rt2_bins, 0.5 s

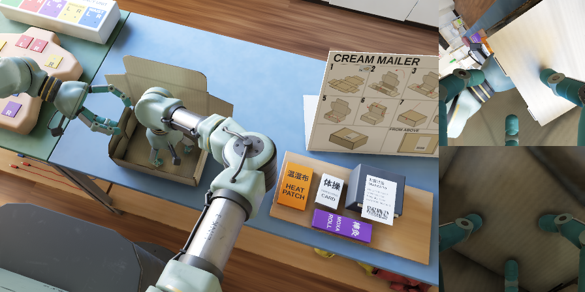R 497 -34 16, 1 0 -100, -20 98 0, 74, tips 0 -48 146, 39 21 145, -37 21 145. L 483 81 160, 6 -85 -52, -3 52 -86, 74, tips 0 45 147, 39 -22 147, -39 -22 147. Base. Camera 166 -278 921, 39 11 -92, 29 -96 1

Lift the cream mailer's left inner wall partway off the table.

0 128 128 128 128 128 128 109 128 128 128 128 128 128 128 128 128 127 196 122 186 131 122 124 128 128 128 128 128 128 128 128 128 128 128 128
